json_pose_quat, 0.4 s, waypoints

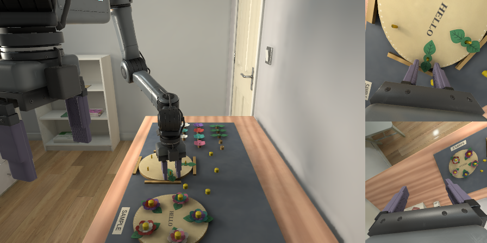R 325 -430 374, 0 0 -100, 0 100 0, 94. L 318 32 36, 0 0 -100, 83 56 0, 37. Base. Camera 580 -662 530, -28 89 -37, 96 29 -1
{"right": {"position": [0.325, -0.430, 0.374], "rotation": [0.000, 0.000, 1.000, 0.000], "gripper": 0.094}, "left": {"position": [0.318, 0.032, 0.036], "rotation": [0.001, -0.472, -0.882, -0.002], "gripper": 0.037}, "base": [0.000, 0.000, 0.000]}

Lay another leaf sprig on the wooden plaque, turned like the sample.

{"left": {"position": [0.321, 0.040, 0.059], "rotation": [0.000, -0.460, -0.888, -0.001]}}
